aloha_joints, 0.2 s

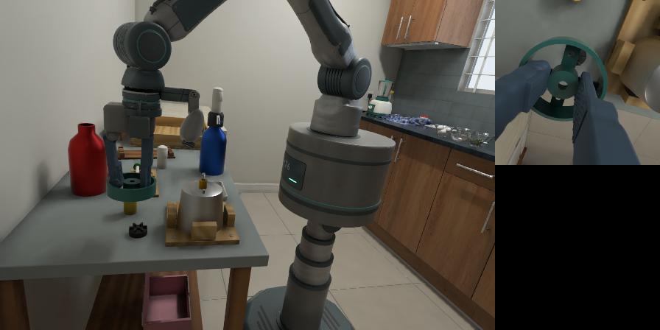R joints -22 50 82 0 47 -62, 628 241 939, 0 0 -100, -100 9 -1, 31. Torso joints 255. Base. Camera 633 806 1171, -35 -89 -31, -94 33 12
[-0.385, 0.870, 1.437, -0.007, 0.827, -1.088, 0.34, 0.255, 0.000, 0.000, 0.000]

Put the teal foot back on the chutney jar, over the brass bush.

[-0.420, 0.750, 1.589, -0.002, 0.805, -1.047, 0.25, 0.255, 0.000, 0.000, 0.000]
